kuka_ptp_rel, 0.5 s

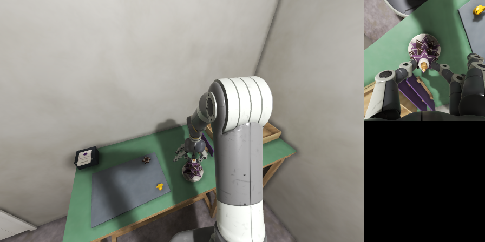R joints -2 22 -2 118 -11 46 -83, 523 0 145, 0 0 -100, 35 94 0, 34, tips 0 -30 176, 30 108 170, 0 27 178, -30 108 170. Torso joints 774. Base. Camera 25 144 854, 77 -11 -63, -15 -99 0

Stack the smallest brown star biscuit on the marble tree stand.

PTP_REL {A1 -0.61, A2 -4.27, A3 0.11, A4 -1.86, A5 -2.51, A6 7.27, A7 -1.06}
GRIP(36.6)
SET_index({index_x 0.0, index_y 10.0, index_z -8.9})
SET_middle({middle_x 0.0, middle_y -1.1, middle_z 0.1})
SET_ring({ring_x 0.0, ring_y 7.4, ring_z -6.5})
